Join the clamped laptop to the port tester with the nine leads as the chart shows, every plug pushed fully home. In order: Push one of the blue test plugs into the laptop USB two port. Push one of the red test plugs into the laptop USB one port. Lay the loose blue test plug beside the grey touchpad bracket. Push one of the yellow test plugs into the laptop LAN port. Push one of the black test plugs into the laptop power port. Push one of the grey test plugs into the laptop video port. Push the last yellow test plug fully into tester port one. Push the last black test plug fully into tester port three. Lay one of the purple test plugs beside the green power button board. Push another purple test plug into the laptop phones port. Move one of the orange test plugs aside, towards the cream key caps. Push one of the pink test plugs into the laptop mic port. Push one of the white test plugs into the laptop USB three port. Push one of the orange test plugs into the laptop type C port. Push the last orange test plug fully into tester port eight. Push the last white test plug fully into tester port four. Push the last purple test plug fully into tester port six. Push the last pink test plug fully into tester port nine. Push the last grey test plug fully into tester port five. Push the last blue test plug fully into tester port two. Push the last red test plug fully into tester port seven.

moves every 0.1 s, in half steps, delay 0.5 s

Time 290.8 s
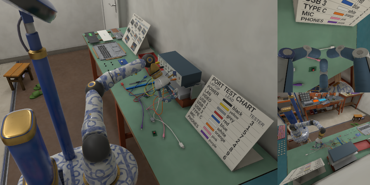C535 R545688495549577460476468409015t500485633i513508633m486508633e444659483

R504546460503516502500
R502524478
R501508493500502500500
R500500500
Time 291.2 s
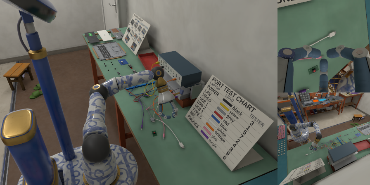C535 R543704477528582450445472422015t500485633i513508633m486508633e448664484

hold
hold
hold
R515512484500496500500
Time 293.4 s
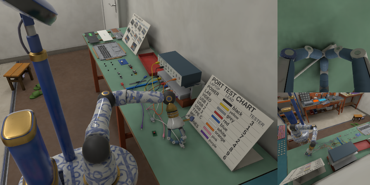C535 R553728457524584452441473424008t500488632i510506633m490507632e456675485

R501498498t500505497m506496496
R500492497
R501484498t500505497i496498497m507495495
R500478500t500506496i495497496
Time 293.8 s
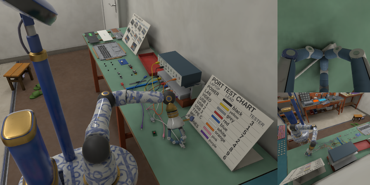C535 R553728457524584451441473424005t500489633i508505632m491507633e456675485

R500474500i494497496m508494494
R500476500t500507495i493496495m509494493
R500484500
Rt500508495i492496494m510493492
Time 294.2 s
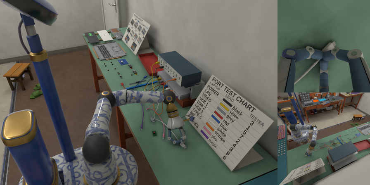C535 R553727456524584451441473424001t500490632i505503630m492506632e456675485

Ri491495493m511493491
Rt500509494m512492491
R499498502i490494492m513492489
R495480506t500510493i489494491m513491489
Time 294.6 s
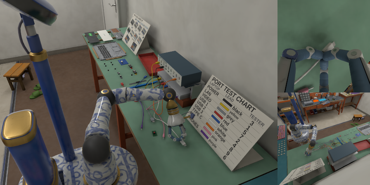C535 R553723457524584451441473424001t500490632i505503630m492506632e456672485

R490458513m514491488
R485434519t500511492i488493490e486472499
R480418525t500512492m515490487e488468499
R472410529t500512491i487492489m516490486
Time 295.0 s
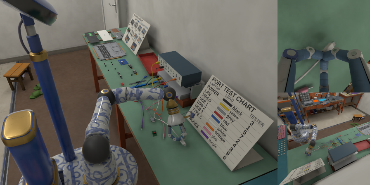C535 R553722457524584451441472424001t500491632i505503631m492506633e456672485

R465410531t500513491i486492488m517489485
R455414531498500499500t500513490i485491487m517489484
R447420532498498499500t500514489i485491486m518488483
R436428534497496500500i484491485m519488482e450478489
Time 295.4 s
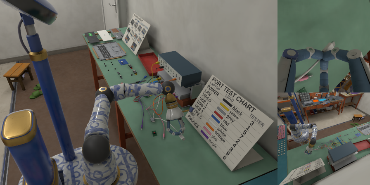C535 R551712460524584451441473424000t500491632i505503631m492506633e455668485

R429434533497494500500t500515488i483490484
R423438534497494500500m520487481
R421440532497494500500t500516487i482490483m521487480
R421442532496494499500
